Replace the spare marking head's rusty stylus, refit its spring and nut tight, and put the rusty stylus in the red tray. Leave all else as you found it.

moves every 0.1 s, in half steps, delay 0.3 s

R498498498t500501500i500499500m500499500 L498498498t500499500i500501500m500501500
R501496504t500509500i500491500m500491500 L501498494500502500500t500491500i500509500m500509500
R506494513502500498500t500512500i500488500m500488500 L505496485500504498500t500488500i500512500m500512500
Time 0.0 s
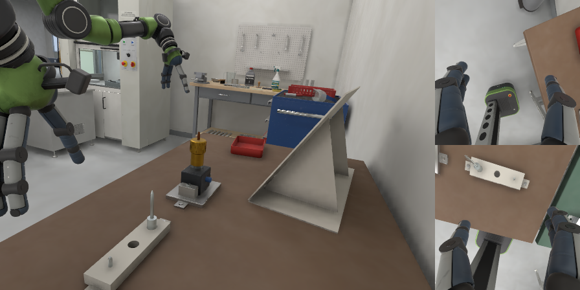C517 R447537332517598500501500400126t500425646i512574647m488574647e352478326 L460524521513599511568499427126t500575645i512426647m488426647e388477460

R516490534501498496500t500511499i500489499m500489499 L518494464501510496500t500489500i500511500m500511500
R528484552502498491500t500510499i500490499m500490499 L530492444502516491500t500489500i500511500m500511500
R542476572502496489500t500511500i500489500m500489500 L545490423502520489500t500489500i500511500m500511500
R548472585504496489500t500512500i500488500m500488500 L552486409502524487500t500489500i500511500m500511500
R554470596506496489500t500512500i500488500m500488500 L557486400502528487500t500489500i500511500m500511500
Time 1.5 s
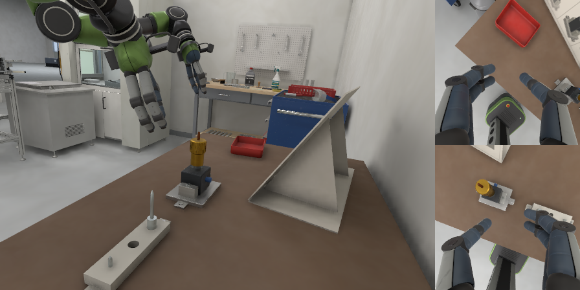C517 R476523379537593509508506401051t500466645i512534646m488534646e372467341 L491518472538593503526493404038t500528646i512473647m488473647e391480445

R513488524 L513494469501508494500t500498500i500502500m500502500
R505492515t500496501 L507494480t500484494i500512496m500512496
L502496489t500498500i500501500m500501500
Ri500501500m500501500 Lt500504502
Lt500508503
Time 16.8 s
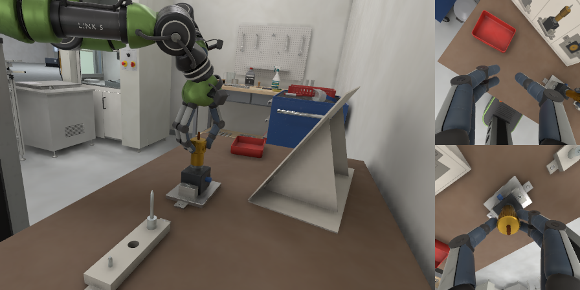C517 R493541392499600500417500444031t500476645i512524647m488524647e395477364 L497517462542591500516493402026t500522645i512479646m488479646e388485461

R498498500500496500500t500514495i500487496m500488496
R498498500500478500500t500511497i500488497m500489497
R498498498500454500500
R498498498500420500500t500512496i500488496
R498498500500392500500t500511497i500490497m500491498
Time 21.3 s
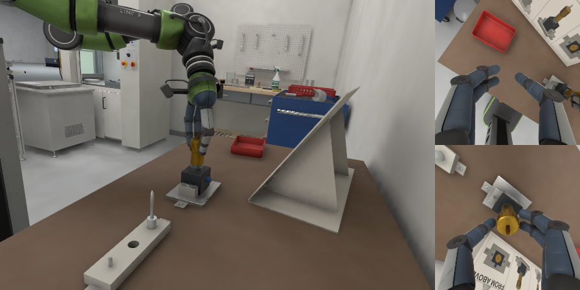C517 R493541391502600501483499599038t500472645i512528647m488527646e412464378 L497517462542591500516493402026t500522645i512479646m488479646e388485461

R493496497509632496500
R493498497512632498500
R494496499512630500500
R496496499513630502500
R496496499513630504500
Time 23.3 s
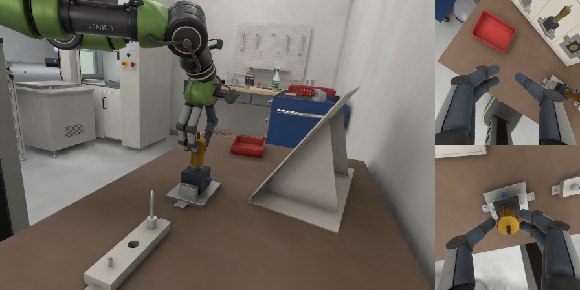C517 R493541392499600500435499424036t500473645i512526647m488526646e397476363 L497517462542591500516493402026t500522645i512479646m488479646e388485461

Rt500505500i500500499m500501500
Rt500503499i500496499m500497499
Rt500508497i500492497m500492498
Rt500513495i500487496m500487497
Rt500513495i500487496m500488497
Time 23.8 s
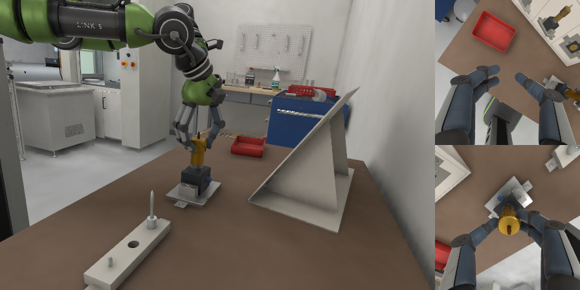C517 R494541392500600500416500446029t500478646i512524647m488525647e394477364 L497517462542591500516493402026t500522645i512479646m488479646e388485461

R498498498500488500500t500514495i500486496m500488497
R496498501500466500500
R496498499500436502500
R496498499500404502500t500509497i500491498m500492498
R496498499500382500500
R496498499502372500500t500511496i500490497
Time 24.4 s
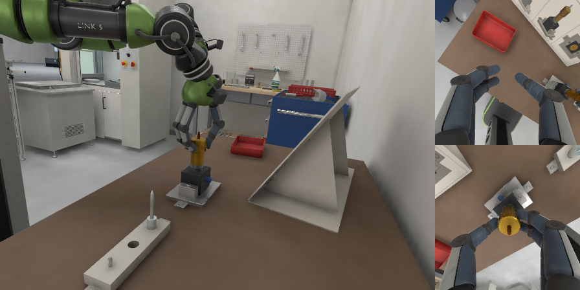C517 R493541392500600499423500436027t500478645i512522646m488523646e396476364 L497517462542591500516493402026t500522645i512479646m488479646e388485461

R496498499502368500500t500513495i500489497m500491497
R496498499502368498500t500515495i500488496m500489497
R496496499501368496500
R495496497499368494500
R495496497499368492500
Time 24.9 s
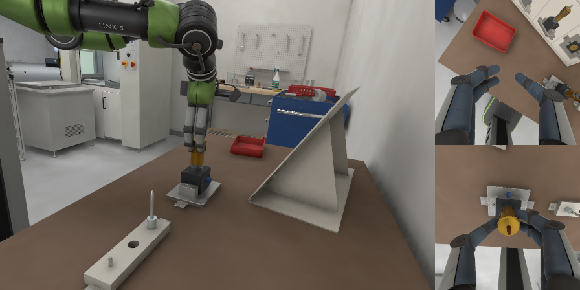C517 R493541392501600499503499400027t500478645i512522646m488522646e410468363 L497517462542591500516493402026t500522645i512479646m488479646e388485461

R495496497497368492500
R495498497495370493500
R497498496492370491500
R497496496490368492500
R497496496489368494500
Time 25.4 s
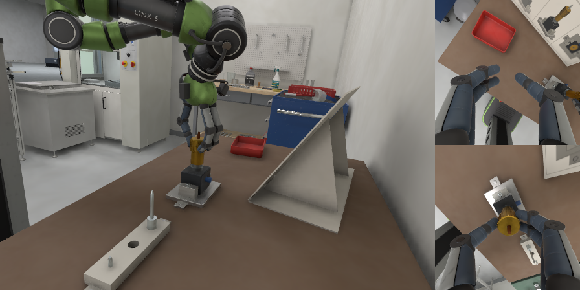C517 R492541392506600502586496449027t500478645i512522646m488522646e424456368 L497517462542591500516493402026t500522645i512479646m488479646e388485461

R499496496487368496500
R502496498486368499500
R502496498487368498500
R502496500488368500500
R502498500490368502500
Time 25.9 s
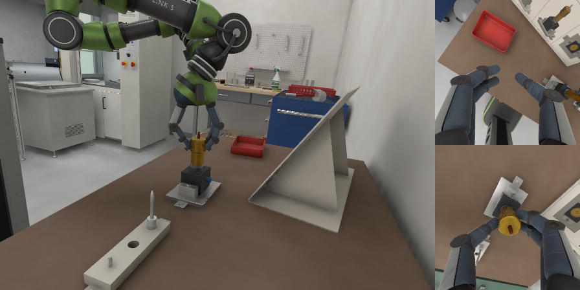C517 R492541391508600504593491536027t500479644i512522647m488523647e426452375 L497517462542591500516493402026t500522645i512479646m488479646e388485461

R502498500491368504500
R502498500492368503500
R502498502494366501500
R502496502496366501500
R500498502498366498500
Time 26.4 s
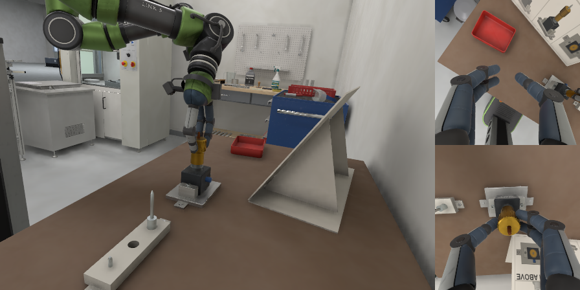C517 R493540391501600502510498600027t500478645i512522646m488522646e414463378 L497517462542591500516493402026t500522645i512479646m488479646e388485461

R500498502499368496500
R498498502501368496500
R500496502501380496500
R500496502501400496500
R500496500501432496500t500507498i500494499m500495499
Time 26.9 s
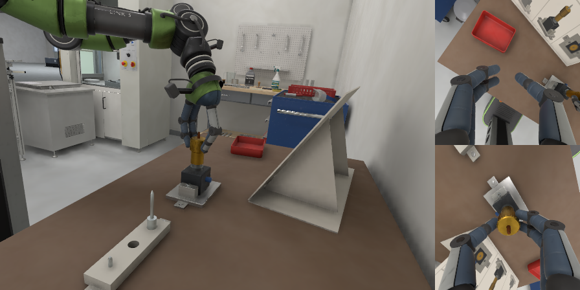C517 R493540391498600500421498561027t500478645i512521646m488522646e398474371 L497517462542591500516493402026t500522645i512479646m488479646e388485461

R498498500t500499500i500499500m500499500
R498498500502500498500t500498500i500501500m500501500
R498498500502532498500t500497500i500502500m500503500
R498498498500564500500t500497500i500504500m500504500
R498498498500596500500t500497500
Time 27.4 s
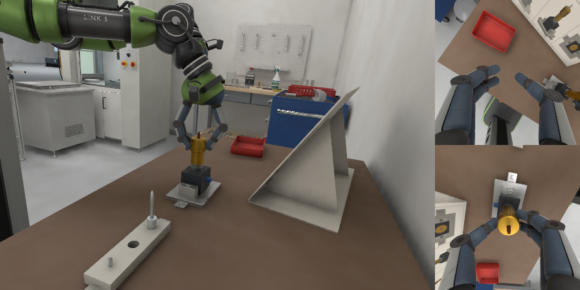C517 R493540391499600499400499507029t500476645i512522647m488523647e394477368 L497517462542591500516493402026t500522645i512479646m488479646e388485461

R500498498500618500500
R498498498498628498500i500502500
R498496498498630498500m500501500
R498496498500630498500t500499500
R497496496501632496500
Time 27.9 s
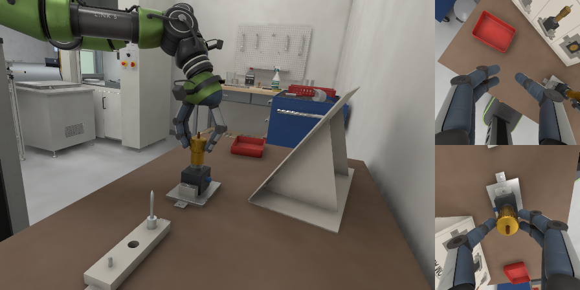C517 R493540391499600501417498556037t500472645i512526647m488527647e398474371 L497517462542591500516493402026t500522645i512479646m488479646e388485461

R495498497503632495500
R495498497503632495500
R493496497507630495500
R493496497509630496500
R493496497512630498500
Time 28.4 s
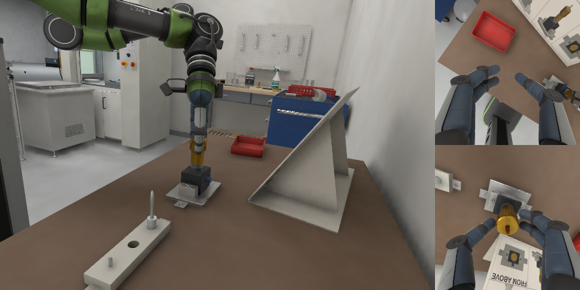C517 R493541391504600502513498599039t500471645i512527647m488527647e416461378 L497517462542591500516493402026t500522645i512479646m488479646e388485461

R495496497512630500500
R496498499513630502500
R496498499511632504500
R496498499511632506500
R498496500509632506500
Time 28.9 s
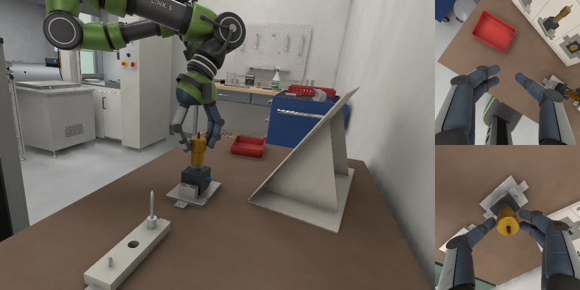C517 R493540391509600502590491542039t500471645i512527647m488527647e425453375 L497517462542591500516493402026t500522645i512479646m488479646e388485461

R498498500510630508500
R500498500508630509500
R500498500506632509500
R500498502503632508500
R500498502503632506500
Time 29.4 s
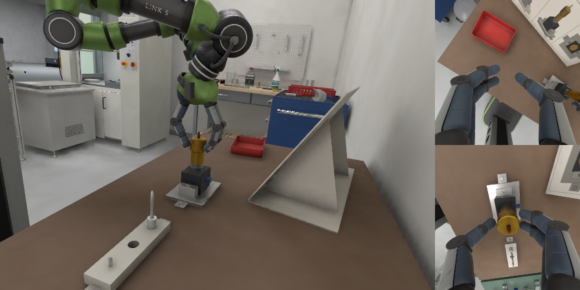C517 R493540392506600500584495446039t500471645i512527647m488527647e422458367 L497517462542591500516493402026t500522645i512479646m488479646e388485461

R498498500502632502500
R498498498502632500500
R498498498502632498500
R500498498502630498500
R500498500501618496500t500504500i500494500m500495500
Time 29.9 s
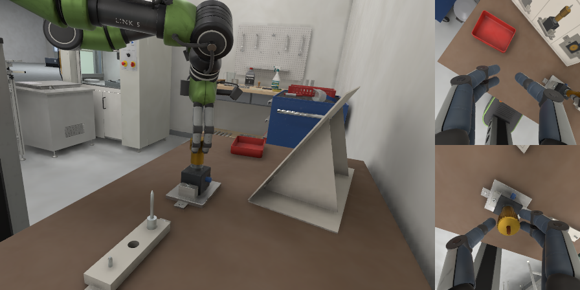C517 R493540392499600499499499400039t500471645i512527647m488527647e406471363 L497517462542591500516493402026t500522645i512479646m488479646e388485461

R500498500499598496500
R500498500499566496500t500504500i500494500m500495500
R500498500500536498500t500504501i500499500m500495500
Rt500502500i500497499m500497499
Rt500507498i500492498m500493498
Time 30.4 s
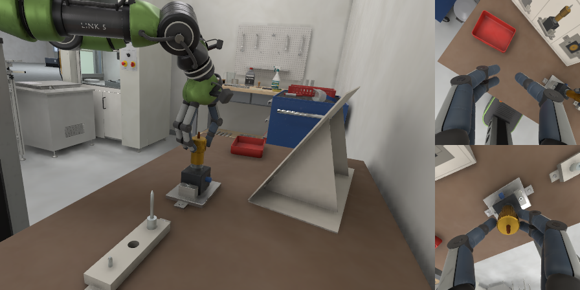C517 R493540392499600500422499438032t500474645i512523647m488524647e395477364 L497517462542591500516493402026t500522645i512479646m488479646e388485461

Rt500512495i500488496m500488496
Rt500513495i500487496m500487496
R498498500500486498500t500513495i500486496m500486496
R498498500500466498500
R496498501500436500500
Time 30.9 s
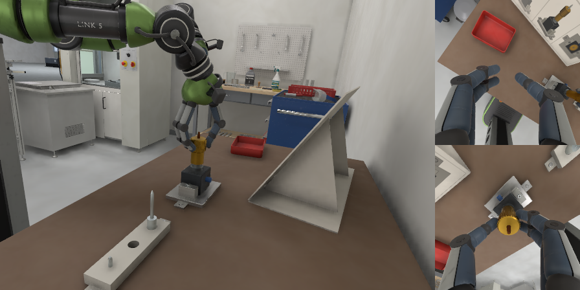C517 R493540392500600500416500446028t500477645i512522647m488523647e394477364 L497517462542591500516493402026t500522645i512479646m488479646e388485461

R496498501500404500500
R496498501500382500500
R496498501502372500500
R496498501502368500500
R496498501502368498500
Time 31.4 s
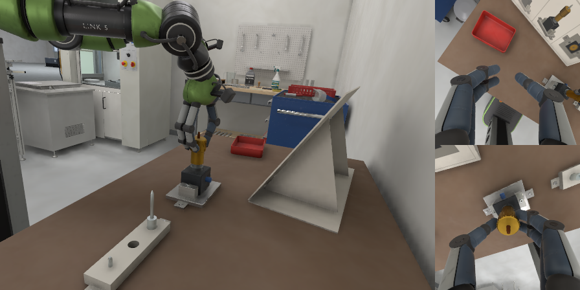C517 R493540392500600499454499411027t500477645i512521647m488522646e400474363 L497517462542591500516493402026t500522645i512479646m488479646e388485461

R496498499501368496500
R496498499501368494500
R496498499499368494500
R496498499497370492500
R495498497494370491500
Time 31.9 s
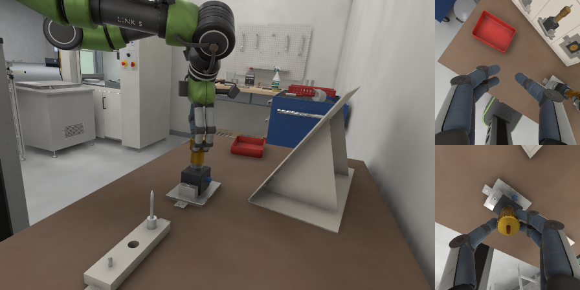C517 R493540392503600500542499409027t500477644i512521647m488522646e413466364 L497517462542591500516493402026t500522645i512479646m488479646e388485461

R495498497492370491500
R495498497490368492500
R497498496489368494500
R497498496487368496500
R500498498487368498500
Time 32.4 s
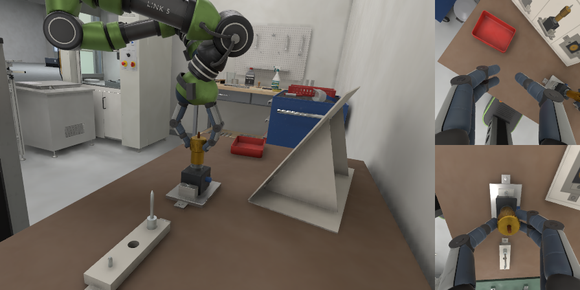C517 R492540391508600503600492496027t500477644i512522647m488522647e426453371 L497517462542591500516493402026t500522645i512479646m488479646e388485461

R500498498488368500500
R502498498488368502500
R502498498490368502500
R502498500490368502500
R502498500492368501500
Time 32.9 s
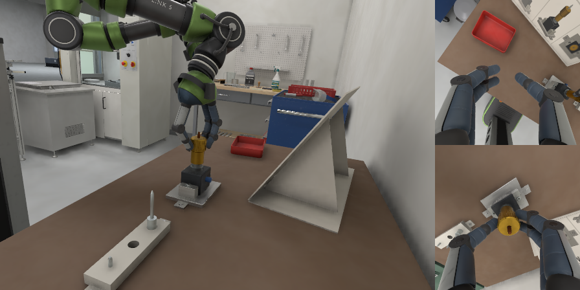C517 R493540391504600503556495583027t500477644i512521647m488522647e422456378 L497517462542591500516493402026t500522645i512479646m488479646e388485461

R502498500494366501500
R502498500496366501500
R502498500498366498500
R500498500499368496500
R500498500501368496500
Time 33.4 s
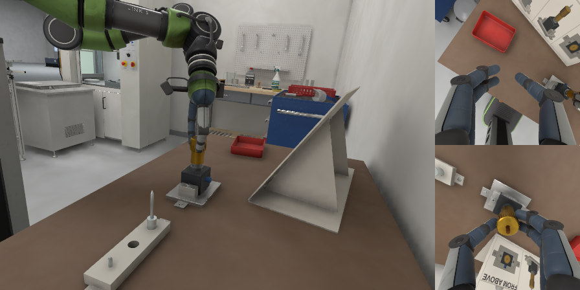C517 R493540391498600501460498592027t500476644i512521647m488521647e407468376 L497517462542591500516493402026t500522645i512479646m488479646e388485461

R500498500501380496500
R502496500501400494500
R502496500501432494500t500507498i500494498m500494498
R500498500t500499500i500499500m500499500
R500498500502500498500t500498500i500501500m500501500
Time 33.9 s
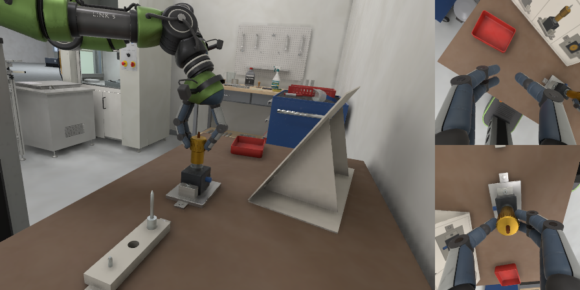C517 R493540391498600499402498522027t500476644i512520647m488521646e395476369 L497517462542591500516493402026t500522645i512479646m488479646e388485461

R500498500502530498500t500497500i500502500m500502500
R500498500502564500500t500497500i500503500m500503500
R500498498500596500500i500503500m500503500
R498498498500618500500t500501500
R498498498498628498500t500501500
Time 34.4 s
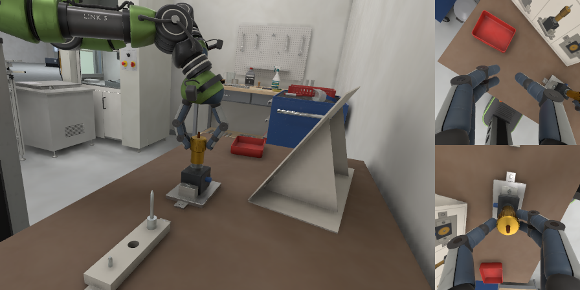C517 R493540391499600500403499524034t500473645i512524647m488524647e394476369 L497517462542591500516493402026t500522645i512479646m488479646e388485461

R498498498498630498500t500500501i500503500m500502500
R497496496500632498500t500499501
R495496497502632498500t500498501
R495496497503632495500t500499500
R493496497503630495500
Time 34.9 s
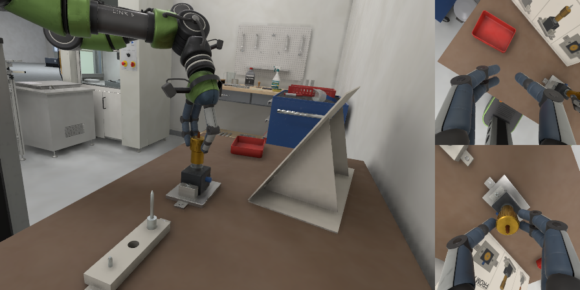C517 R493540391500600501463499593038t500472645i512527647m488527647e407468376 L497517462542591500516493402026t500522645i512479646m488479646e388485461

R493496497505630495500
R493498497509630496500
R493498497511632496500
R495498497512632498500
R496496499513630502500
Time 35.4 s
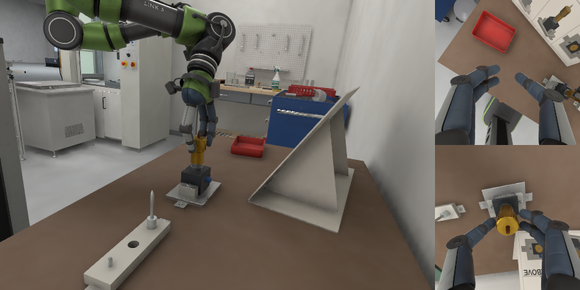C517 R493540392507600502559494581039t500471645i512528647m488528647e421456378 L497517462542591500516493402026t500522645i512479646m488479646e388485461

R496496499513630504500
R496496499511630506500
R496498501510632508500
R500498502510632508500
R500498500508632509500
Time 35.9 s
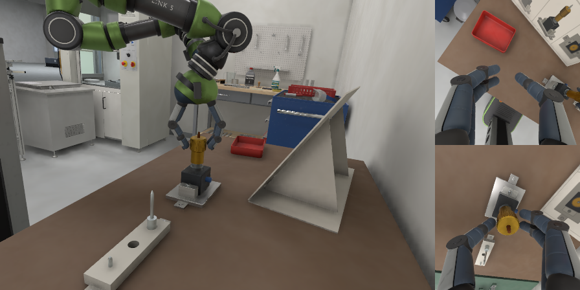C517 R492540391509600501599491493039t500471645i512528647m488528647e425454371 L497517462542591500516493402026t500522645i512479646m488479646e388485461

R500498500506630509500
R498498500505630507500
R498500500503632506500
R498500500503632504500
R498498500502632500500
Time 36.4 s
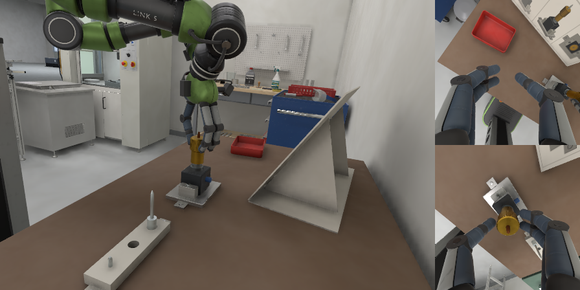C517 R493540392502600499548498412039t500471645i512528647m488528647e417463365 L497517462542591500516493402026t500522645i512479646m488479646e388485461

R498498498502632498500
R498498498500632498500
R500498498500618498500t500505500i500494499m500494499
R502498500499596496500
R502498500499566496500i500494500m500495500
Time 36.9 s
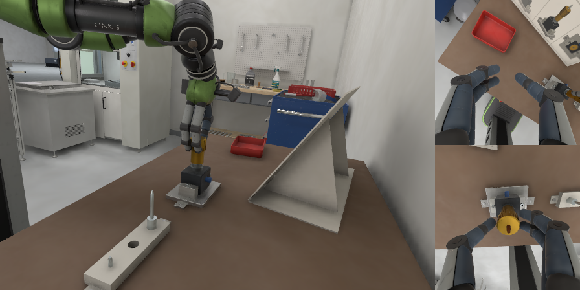C517 R493540392498600499450499413039t500471645i512528647m488528647e400475363 L497517462542591500516493402026t500522645i512479646m488479646e388485461

R500498500499536496500t500505500i500495500m500496500
Rt500503499i500498499m500498499
Rt500508498i500494498m500493498
Rt500513495i500489496m500488496
Rt500514495i500488496m500487496
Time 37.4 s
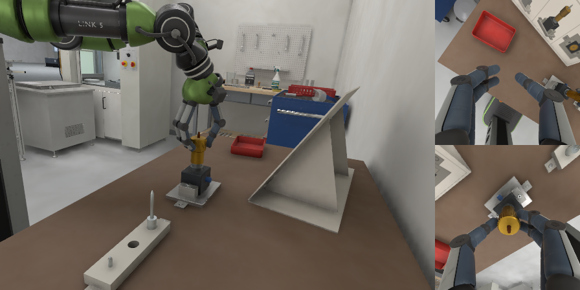C517 R493540392500600500416500446030t500476646i512523647m488524647e394477364 L497517462542591500516493402026t500522645i512479646m488479646e388485461

Rt500514495i500487496m500487496
hold
R498498500
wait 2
R498498500500478500500
R498498500500452500500
R496498501500418500500
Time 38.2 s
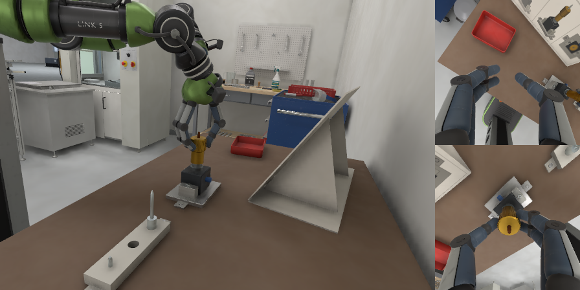C517 R493540392500600499416500446028t500478645i512523646m488523646e394477364 L497517462542591500516493402026t500522645i512479646m488479646e388485461

R496498501500394500500
R496498501502378500500
R496498501502372500500t500511496i500489497m500489497
R496496501502372500500t500509498i500491498m500490498
R498496498502372498500t500511497i500489497m500489497
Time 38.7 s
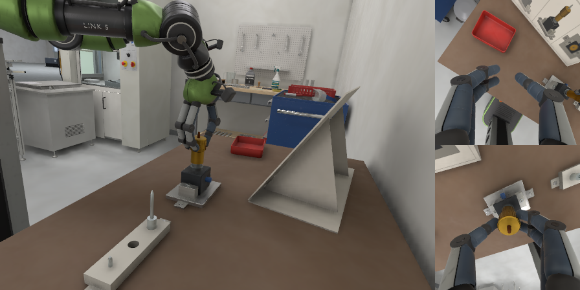C517 R493540392500600498453499412027t500478645i512523646m488523646e401474363 L497517462542591500516493402026t500522645i512479646m488479646e388485461

R498498498501372496500t500512496i500488497m500488497
R496498499499370494500t500514495m500488496
R496498499497370492500
R496498499497372492500
R498498498494372491500
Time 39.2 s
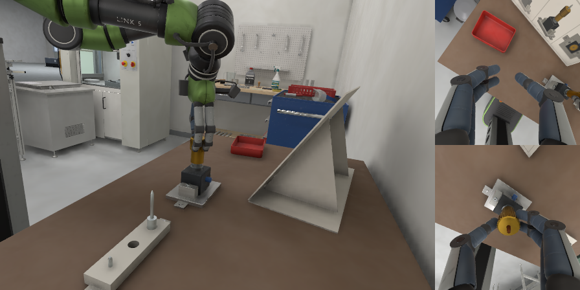C517 R493540392503600500548499412027t500477645i512522646m488522646e417463365 L497517462542591500516493402026t500522645i512479646m488479646e388485461

R498498498492372491500
R498496498488370492500
R500496498487370494500
R500498498487370496500
R502496498487372498500
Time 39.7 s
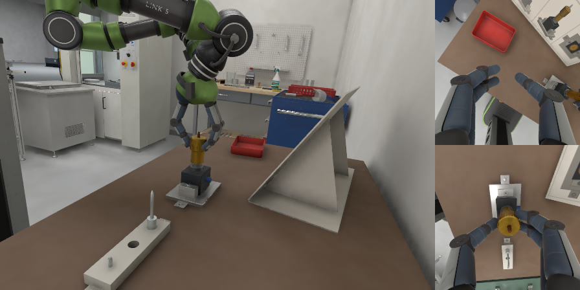C517 R492540392508600503599492491027t500478644i512522647m488522646e426453372 L497517462542591500516493402026t500522645i512479646m488479646e388485461

R502496500488370500500
R502496500488370502500
R504496499490370502500
R502494502490370502500
R502494502492370501500
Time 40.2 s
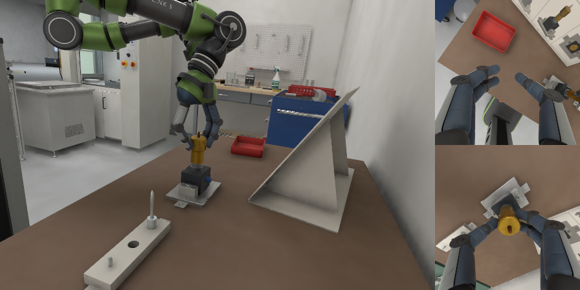C517 R492540391506600504569493572027t500478644i512522647m488522646e423454377 L497517462542591500516493402026t500522645i512479646m488479646e388485461

R502494500494374501500
R504494497496392501500
R502492498498416498500
R502494500499450496500
hold
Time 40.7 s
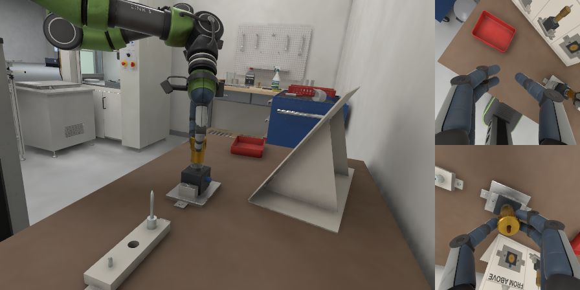C517 R493540391499600501470499595027t500477645i512521647m488522646e408468376 L497517462542591500516493402026t500522645i512479646m488479646e388485461

hold
R498496498500498498500
hold
hold
R498486498
